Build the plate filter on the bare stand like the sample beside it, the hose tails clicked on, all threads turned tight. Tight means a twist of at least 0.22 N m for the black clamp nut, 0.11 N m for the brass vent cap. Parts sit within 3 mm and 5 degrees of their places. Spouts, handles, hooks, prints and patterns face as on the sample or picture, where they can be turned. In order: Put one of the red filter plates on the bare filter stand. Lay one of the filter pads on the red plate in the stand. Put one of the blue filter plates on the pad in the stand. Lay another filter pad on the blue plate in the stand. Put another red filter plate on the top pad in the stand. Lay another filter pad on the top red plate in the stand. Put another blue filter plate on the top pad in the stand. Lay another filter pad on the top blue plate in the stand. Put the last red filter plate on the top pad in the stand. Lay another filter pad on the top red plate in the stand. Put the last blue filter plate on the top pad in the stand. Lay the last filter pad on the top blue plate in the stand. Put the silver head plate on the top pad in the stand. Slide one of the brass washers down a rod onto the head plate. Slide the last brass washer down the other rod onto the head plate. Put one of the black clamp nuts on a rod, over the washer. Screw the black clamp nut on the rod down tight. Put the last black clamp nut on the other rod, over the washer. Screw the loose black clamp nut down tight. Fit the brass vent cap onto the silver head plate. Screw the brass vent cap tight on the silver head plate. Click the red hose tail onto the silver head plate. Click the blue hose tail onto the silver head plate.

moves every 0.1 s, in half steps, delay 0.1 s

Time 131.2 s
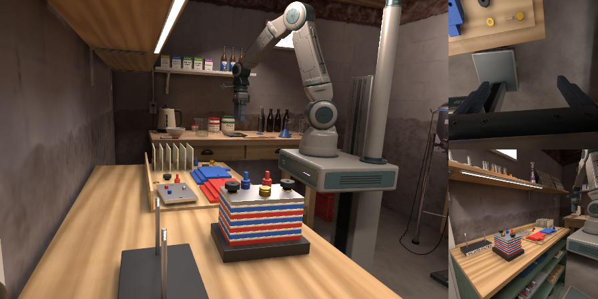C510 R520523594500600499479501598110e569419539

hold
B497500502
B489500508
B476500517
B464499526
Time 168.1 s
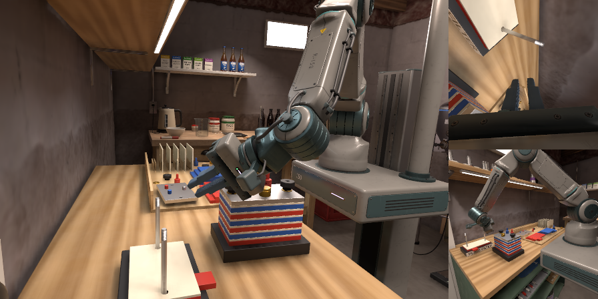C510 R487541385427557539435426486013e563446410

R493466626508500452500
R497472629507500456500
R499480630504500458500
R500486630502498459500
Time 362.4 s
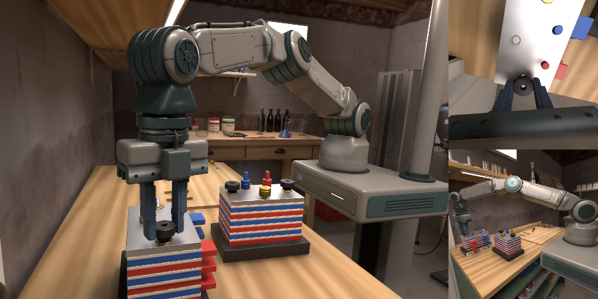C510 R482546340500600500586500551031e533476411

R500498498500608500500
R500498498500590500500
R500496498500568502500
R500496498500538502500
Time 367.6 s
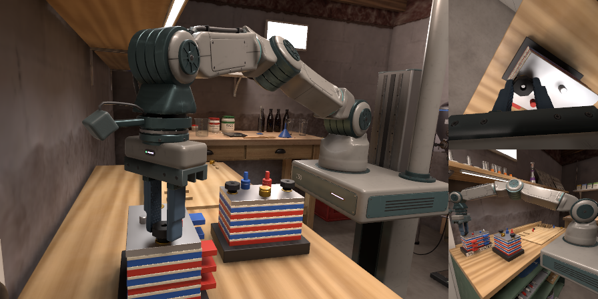C510 R482546340500600500425499566031e528479415

R502498500498610500500
R502498500498610500500
R502498499498612500500
R502498499498612500500
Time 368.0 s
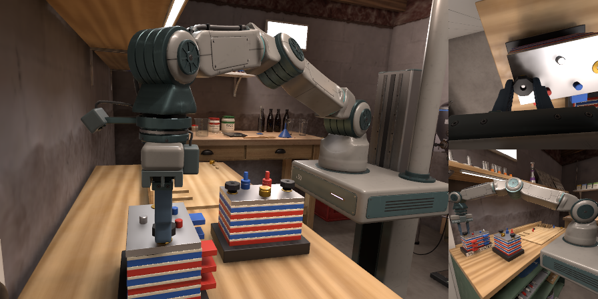C510 R482546340500600501493499600031e530477414

R500496498498610500500
R500496498498610500500e504494499
R500496498498610500500
R500496498498610500500
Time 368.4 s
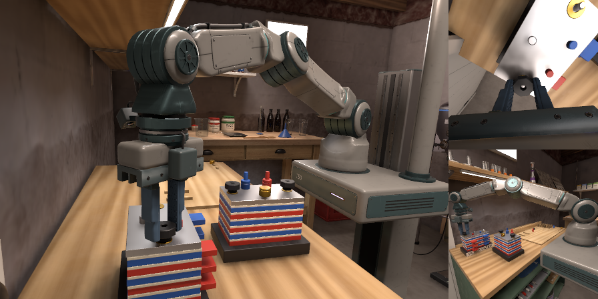C510 R482546340500600501565499576031e532477412

R500496498498610501500
R500496498498610501500
R500496498498608501500
R500496498498590501500
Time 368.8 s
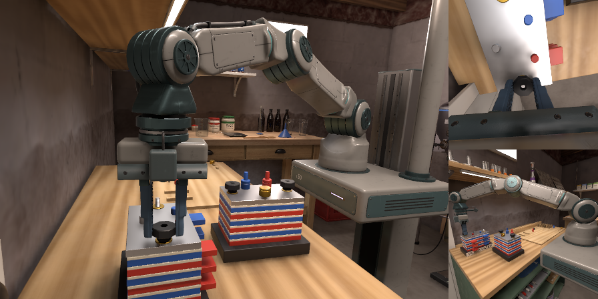C510 R482546341500600501600500508031e534475411

R500496498500568502500
R500496498500538502500
hold
hold
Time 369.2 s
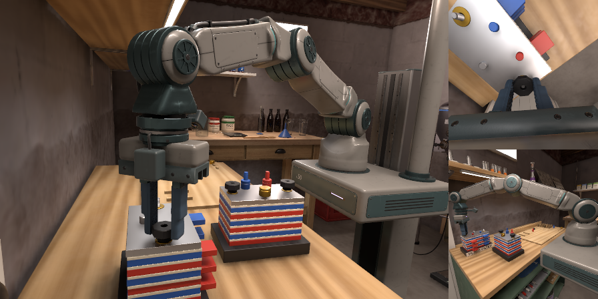C510 R482546341500600500595500467031e535475409

hold
R500496498500490500513
R500496498500476500500
R500496498500454502500
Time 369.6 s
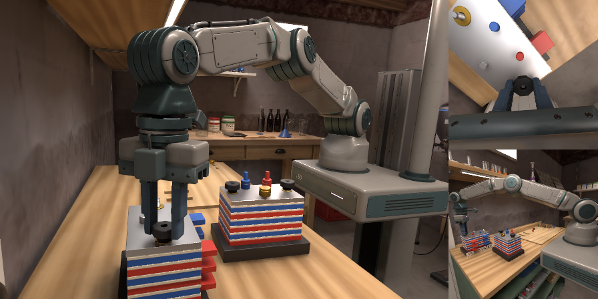C510 R482546341500600501596500474031e535475409

R500496498500430502500
R500496498500406500500e489506512
R500500502500392500500
R498502501500386500500
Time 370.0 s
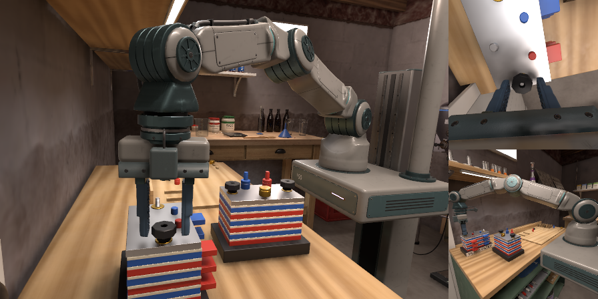C510 R483545340500600500597500524044e534475410

R500500502500384500500
R500500500500384500500
R500500502500384500500
R500502502500384500500
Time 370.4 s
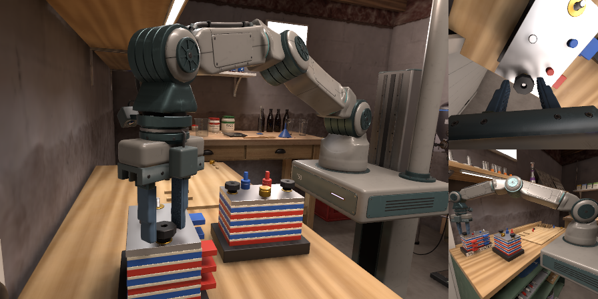C510 R482545340500600500549500587044e532476412

R502500500500384500500
R500500500500384500500e487510509
R500498500500384500500
R498500501500384500500
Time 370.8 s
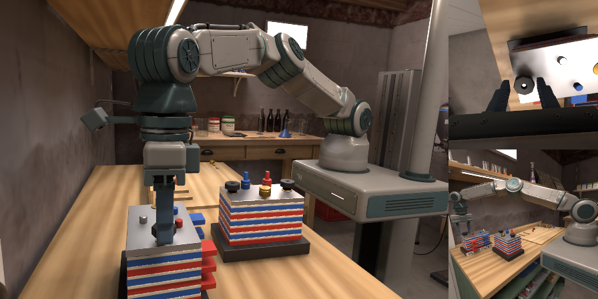C510 R482545340500600500470500595044e530477414

R502500500500384500500
R502500500500384502500
R500500502500384502500
R500500500500384500500e490514506
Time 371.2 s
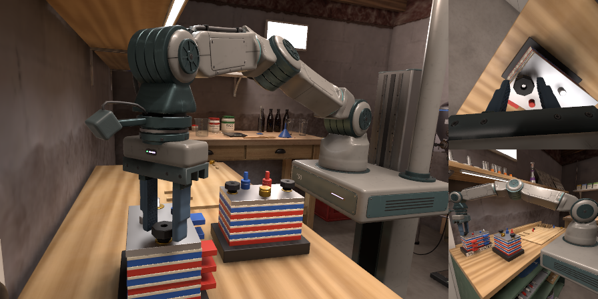C510 R482546340500600500409500543044e528479415

R500500500500384500500
R498500500500384500500
R500500502500384502500
R502500500500384502500
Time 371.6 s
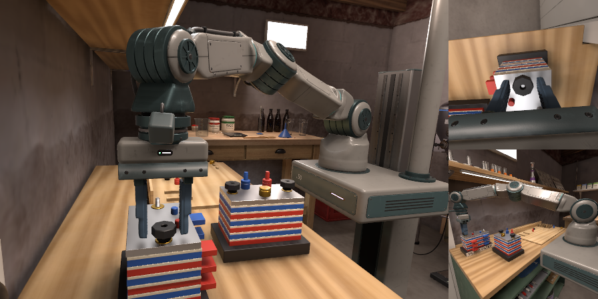C510 R482545340500600500407500463044e526481416

R500500500500384500500
R500500500500384500500
R500500500500384500500e492512506
R500500502500384500500
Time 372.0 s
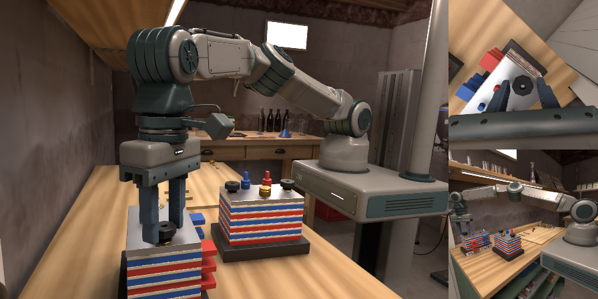C510 R482546340500600500464500407044e525482417

R498500501500388500500
R500500498500406502500
R502500500500430502500
R502498500500462500500
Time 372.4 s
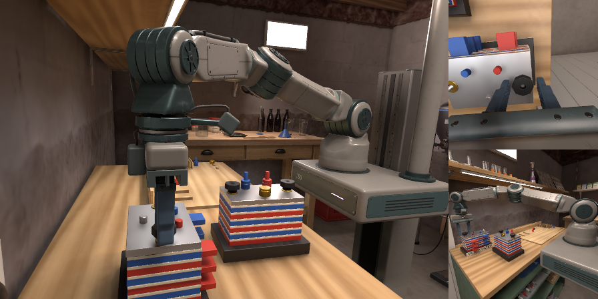C510 R482546340500600500535500406044e524484417

hold
R500500500500498500500
hold
hold
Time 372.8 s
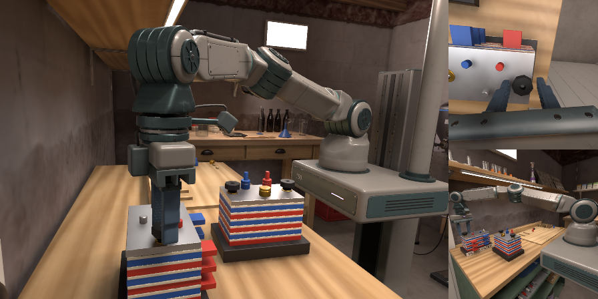C510 R482546340500600500545500411044e524484418

hold
hold
R500500500500520500475
R500500500500544500500
R500500500500574500500
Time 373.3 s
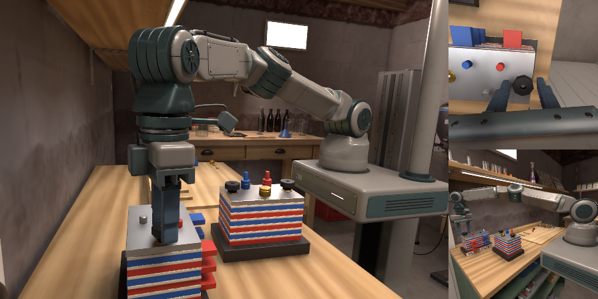C510 R482546340500600500541500409035e524484418

R500500500500596500500e500498498
R500500500500610500500
R500500500500614500500
R500500500500614500500
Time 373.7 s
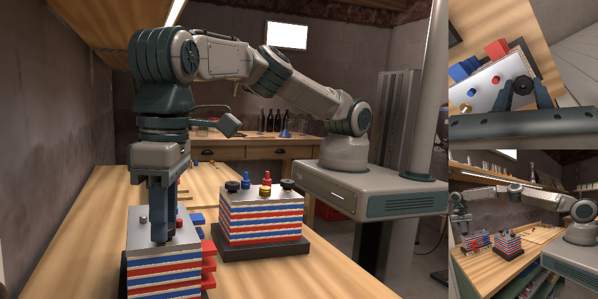C510 R482546340500600500480500402032e524483417

R500500500500614500500
R500498500500614500500
R500498500500614500500e505496497
R500498500500614500500
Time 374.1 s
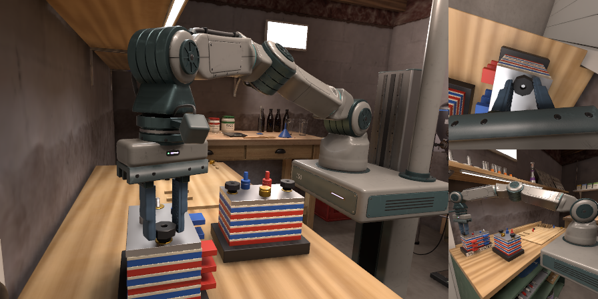C510 R482546340500600500415500447032e526481416

R500498500500614500500
R500498500500612500500
R500498500500612500500
R500498500500614500500
